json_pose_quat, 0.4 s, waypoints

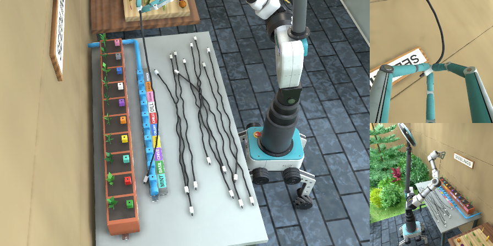R 627 293 1503, 67 68 -30, -10 48 87, 9, tips 0 -11 197, 6 4 197, -13 4 198. Base. Camera 507 1366 2294, 0 -62 -78, -100 1 0
{"arm": {"position": [0.627, 0.293, 1.503], "rotation": [0.334, 0.142, 0.793, 0.490], "gripper": 0.009, "thumb": [0.000, -0.011, 0.197], "index": [0.006, 0.004, 0.197], "middle": [-0.013, 0.004, 0.198]}, "base": [0.000, 0.000, 0.000]}

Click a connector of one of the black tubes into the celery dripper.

{"arm": {"position": [0.622, 0.294, 1.555], "rotation": [0.334, 0.141, 0.792, 0.491], "gripper": 0.013, "thumb": [-0.002, 0.007, 0.190], "index": [-0.007, -0.003, 0.192], "middle": [0.014, -0.019, 0.181]}}
